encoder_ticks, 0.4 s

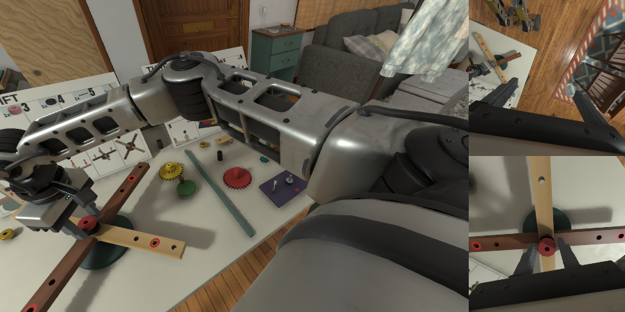R joints 89 4 -104 71 -86 77 -155, 479 24 94, 0 0 -100, -67 74 0, 43. L joints -4 143 20 67 139 -116 1, 340 406 546, 0 0 -100, 0 100 0, 110. Torso joints 423. Base. Head -45 44. Camera 98 -58 501, 51 -51 -69, -71 -71 0
3063,2097,866,2858,1065,2920,281,43,2001,3674,2273,2811,3630,732,2059,110,423,0,0,2048,1537,2545

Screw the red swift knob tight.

3062,2098,869,2858,1063,2921,199,43,2001,3674,2273,2811,3630,732,2059,110,423,0,0,2048,1539,2545
